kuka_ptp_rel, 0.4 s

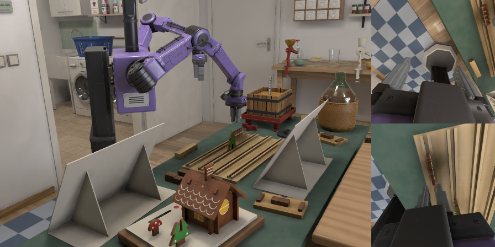R joints 126 -14 20 79 0 -55 7, 553 -62 118, -1 -1 -100, 65 -76 0, 17. L joints 154 46 41 122 -28 -87 77, 424 165 309, 0 -1 -100, -1 -100 1, 94. Torso joints 704. Camera -14 -1664 625, 18 94 -29, 98 -20 -4

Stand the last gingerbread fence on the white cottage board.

R: PTP_REL {A1 -2.34, A2 -0.57, A3 -0.66, A4 -1.41, A5 -0.49, A6 1.00, A7 -0.41}
L: PTP_REL {A1 -0.04, A2 0.06, A3 -0.04, A4 -0.04, A5 -0.04, A6 -0.01, A7 -0.07}
